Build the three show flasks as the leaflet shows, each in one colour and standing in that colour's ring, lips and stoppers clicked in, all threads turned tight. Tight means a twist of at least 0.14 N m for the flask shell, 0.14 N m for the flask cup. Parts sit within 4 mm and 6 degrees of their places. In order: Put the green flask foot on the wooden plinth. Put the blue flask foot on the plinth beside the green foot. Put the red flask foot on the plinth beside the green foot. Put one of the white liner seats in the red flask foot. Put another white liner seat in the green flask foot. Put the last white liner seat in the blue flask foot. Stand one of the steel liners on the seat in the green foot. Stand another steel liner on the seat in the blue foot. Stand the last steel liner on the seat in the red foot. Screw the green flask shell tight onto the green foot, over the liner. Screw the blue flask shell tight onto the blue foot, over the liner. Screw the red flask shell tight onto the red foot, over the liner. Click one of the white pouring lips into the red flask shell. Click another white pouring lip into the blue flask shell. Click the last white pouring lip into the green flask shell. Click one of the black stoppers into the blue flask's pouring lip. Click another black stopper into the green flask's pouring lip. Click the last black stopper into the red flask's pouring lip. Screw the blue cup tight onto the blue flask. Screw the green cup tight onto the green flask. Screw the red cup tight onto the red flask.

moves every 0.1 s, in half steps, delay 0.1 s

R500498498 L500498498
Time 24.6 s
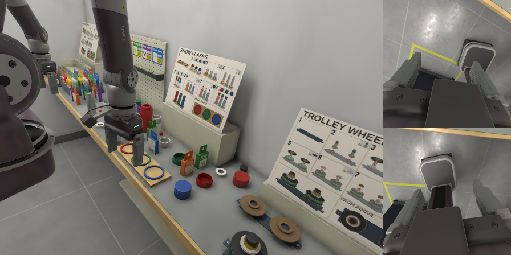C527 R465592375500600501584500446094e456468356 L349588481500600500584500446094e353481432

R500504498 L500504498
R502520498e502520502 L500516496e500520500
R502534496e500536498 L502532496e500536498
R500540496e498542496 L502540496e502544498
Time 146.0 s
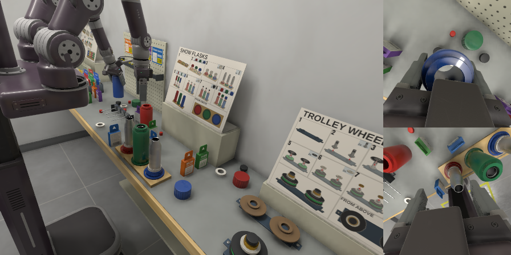C527 R455581475501600498538498408084e436463449 L392607594516591538592500462072e369495538

R476494603504470502500 L514496387500516500500
R476504603504470502500 L516498385498518500500
R477514597502474502500 L516500389498520500500
R484516571502482500500 L513500407498518500500
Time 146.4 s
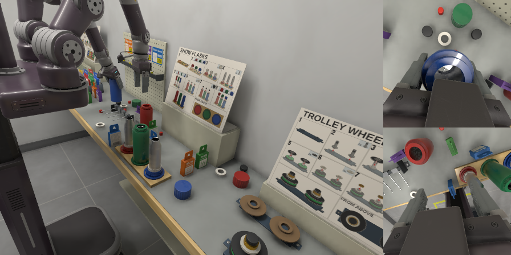C527 R450580496501600498558498419084e432468459 L396607572519591537588500452072e367495519

R488512545504490500500 L512498421498516500500
R492508531504492502500 L510496427498516500500
R495506518 L511498415500520500500
Re498512500 L515498401500526500500e500476458
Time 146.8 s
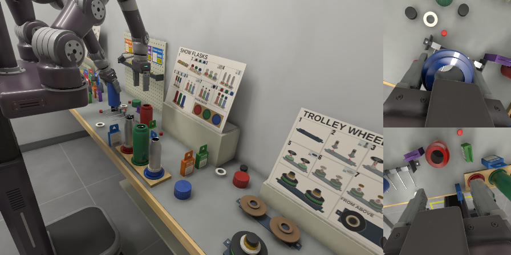C527 R448583508501600499567499426084e431474466 L398607555523591534582501443072e364494507

R498498498e500502500 L513500405498526498500e524468495
L516498419496524498500e532470504
L511502449498514498500e518490499
hold
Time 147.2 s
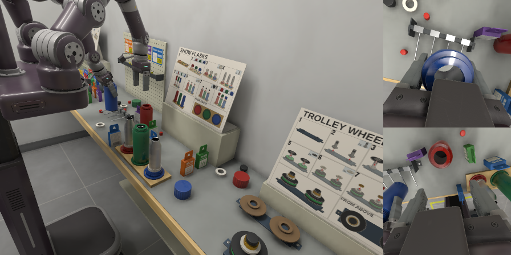C527 R447583509501600500567499426084e430475466 L401607537528591530572501430072e368489503

hold
L498498496
hold
hold
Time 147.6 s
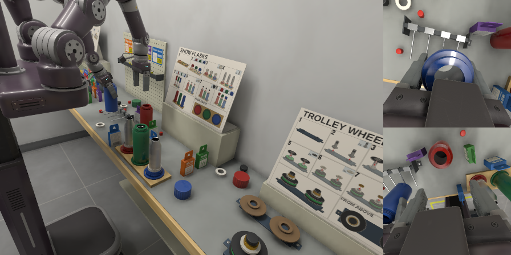C527 R448584509501600500567499426084e431474466 L401607535529591529570500429072e368489503

hold
hold
B500495500
B500484500
B501470500
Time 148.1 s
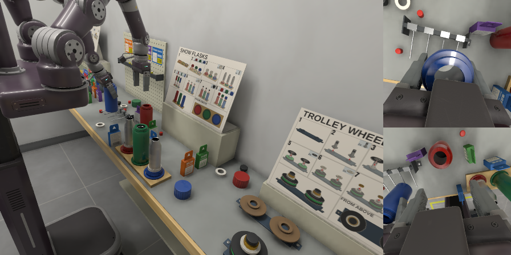C527 R448584509501600499567499426084e431474466 L402607535529591529570500429072e369489502

B501458499
B501448499
R504500494500500500500 B501440499
B501436500
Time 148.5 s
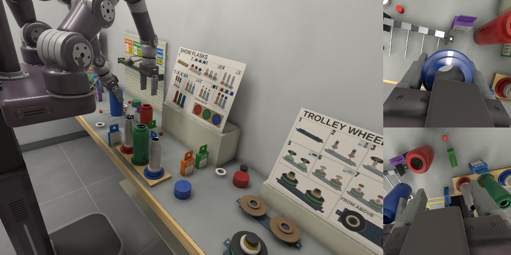C527 R462584494501600500567499426084e442474454 L415607521529591529570500428072e380489490

L498498500 B501436500
B501439499
B501444499
B501452499
